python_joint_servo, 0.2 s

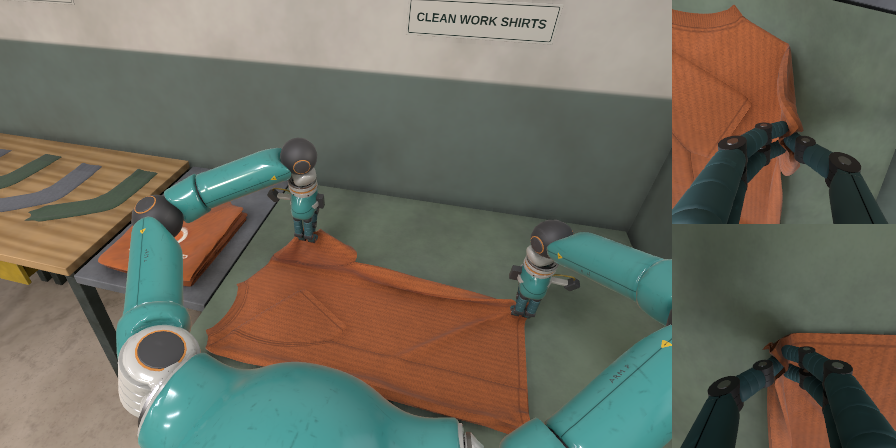R joints -31 137 54 94 -71 62 36, 561 -324 57, 20 -1 -98, -98 0 -20, 0, tips 0 -8 145, 12 5 146, -12 5 146. L joints 115 64 -56 99 -91 102 61, 565 168 154, 21 0 -98, 98 1 21, 0, tips 0 8 145, 12 -3 146, -12 -4 146. Torso joints 344. Base. Camera -191 -111 787, 77 22 -60, 28 -96 0
right.servo_j([-0.543, 2.385, 0.934, 1.647, -1.243, 1.074, 0.629])
right.gripper.move(0.000)
right.move_thumb(0.000, -0.008, 0.145)
right.move_index(0.012, 0.005, 0.146)
right.move_middle(-0.012, 0.005, 0.146)
left.servo_j([2.001, 1.110, -0.981, 1.726, -1.595, 1.784, 1.072])
left.gripper.move(0.000)
left.move_thumb(0.000, 0.008, 0.145)
left.move_index(0.012, -0.003, 0.146)
left.move_middle(-0.012, -0.004, 0.146)
torso.move(0.344)
base.move(0.000, 0.000, 0.000)

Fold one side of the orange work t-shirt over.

right.servo_j([-0.570, 2.429, 0.939, 1.568, -1.210, 1.066, 0.585])
right.move_thumb(0.000, 0.023, 0.124)
right.move_index(0.012, -0.021, 0.132)
right.move_middle(-0.012, -0.019, 0.132)
left.servo_j([2.000, 1.110, -0.981, 1.725, -1.596, 1.784, 1.071])
left.move_thumb(0.000, -0.023, 0.124)
left.move_index(0.012, 0.022, 0.131)
left.move_middle(-0.012, 0.020, 0.132)
base.move(-0.013, 0.000, 0.000)
